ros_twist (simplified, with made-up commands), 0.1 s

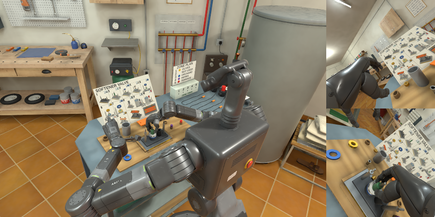R 461 10 100, 2 -5 -100, 93 38 0, 14, tips 16 30 124, 26 61 126, 6 55 125, -10 43 56, -22 42 51. L 531 231 166, 70 -14 -70, -69 12 -71, 61, tips 15 -8 124, 24 -85 125, 6 -84 125, -10 -40 66, -21 -39 59. Base. Camera -308 538 908, 65 -51 -57, -60 -80 3

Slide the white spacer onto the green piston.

right_twist: {linear: {x: 0.000, y: 0.000, z: 0.000}, angular: {x: 0.00, y: 0.00, z: 0.00}}
right_gripper: {position: 0.016}
right_thumb: {thumb_x: 0.000, thumb_y: -0.019, thumb_z: -0.001}
right_index: {index_x: 0.002, index_y: 0.009, index_z: 0.001}
right_middle: {middle_x: 0.000, middle_y: 0.012, middle_z: 0.000}
right_ring: {ring_x: 0.000, ring_y: 0.000, ring_z: 0.000}
right_little: {little_x: 0.000, little_y: 0.000, little_z: 0.000}
left_twist: {linear: {x: -0.095, y: -0.020, z: -0.102}, angular: {x: 0.09, y: 0.72, z: 0.16}}
left_gripper: {position: 0.062}
left_thumb: {thumb_x: 0.000, thumb_y: 0.000, thumb_z: 0.000}
left_index: {index_x: 0.000, index_y: 0.000, index_z: 0.000}
left_middle: {middle_x: 0.000, middle_y: 0.000, middle_z: 0.000}
left_ring: {ring_x: 0.000, ring_y: 0.000, ring_z: 0.000}
left_little: {little_x: 0.000, little_y: 0.000, little_z: 0.000}
cmd_vel: {linear: {x: 0.000, y: 0.000}, angular: {z: 0.00}}
